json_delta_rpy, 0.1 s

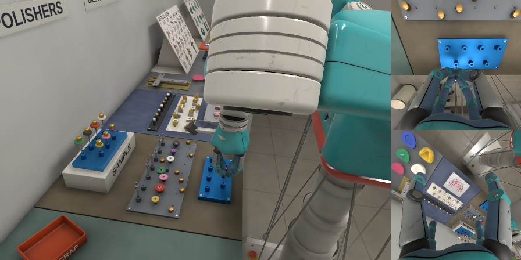R 354 -223 1182, 0 0 -100, 0 100 0, 126, tips 0 -73 123, 72 0 123, 0 72 123, -72 0 123. L 328 200 922, 0 0 -100, 78 -63 1, 3, tips 0 8 123, 8 0 123, 0 -8 123, -8 0 123. Camera 294 676 1341, 20 -81 -55, -96 -26 4

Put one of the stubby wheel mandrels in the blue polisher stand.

{"left": {"position": {"x": 0.5, "y": 0.5, "z": -2.2}, "grip": 0.00}}
